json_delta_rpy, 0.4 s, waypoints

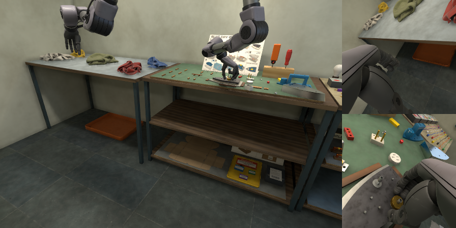R 174 -384 835, 1 0 -100, -59 -81 0, 30, tips 15 24 124, 22 69 125, 5 70 125, -11 40 64, -27 38 58. L 593 425 985, 0 0 -100, -100 0 0, 96, tips 15 12 123, 26 -105 124, 5 -106 125, -16 -106 122, -40 -102 103. Base. Camera -694 491 1141, 80 -43 -43, -47 -88 1

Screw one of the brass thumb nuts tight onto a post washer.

{"right": {"position": {"x": -1.8, "y": 2.0, "z": -0.1}, "rotation": {"roll": -0.2, "pitch": 0.5, "yaw": 41.9}, "grip": 0.31, "thumb": {"thumb_x": 0.2, "thumb_y": 0.1, "thumb_z": 0.0}, "index": {"index_x": -0.4, "index_y": 0.0, "index_z": 0.0}, "middle": {"middle_x": 0.0, "middle_y": -0.9, "middle_z": 0.1}, "ring": {"ring_x": -0.2, "ring_y": 0.0, "ring_z": 1.8}, "little": {"little_x": -0.5, "little_y": -0.2, "little_z": 0.6}}, "left": {"position": {"x": -0.5, "y": 0.5, "z": 0.1}}}
